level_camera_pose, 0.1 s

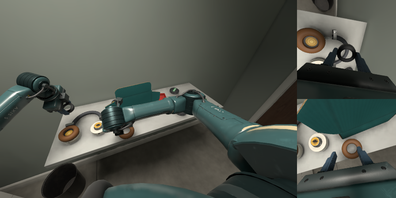R -135 413 315, -14 85 51, 96 -1 27, 64. L -424 364 397, -14 91 39, -22 -41 89, 55. Base. Head -23 38. Camera 499, 0 61 79, 100 0 0
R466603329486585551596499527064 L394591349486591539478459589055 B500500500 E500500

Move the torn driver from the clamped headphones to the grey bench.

R453604326488584553597500523064 L393591350485591540479458588046
